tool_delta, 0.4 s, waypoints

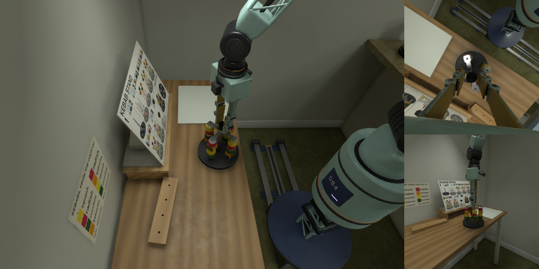R 115 673 624, 0 100 0, 46 0 -89, 43. Base. Camera 874, 4 77 64, 100 -5 0

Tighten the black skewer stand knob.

R500500500500500422500 B500500500
